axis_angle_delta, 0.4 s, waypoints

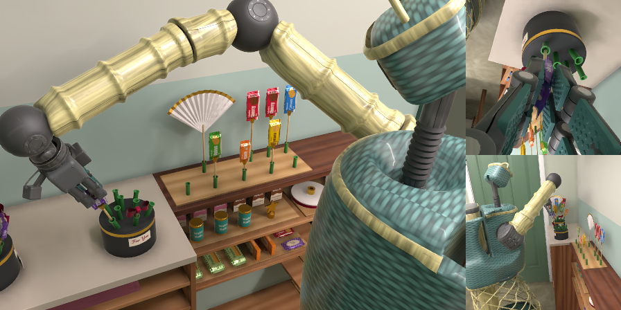R 577 312 233, 11 -46 -88, 97 -16 20, 11. Camera -127 655 815, 56 -62 -54, -73 -68 4

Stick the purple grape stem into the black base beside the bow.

position: 0.4 -1.0 -2.4; gripper: 0.8
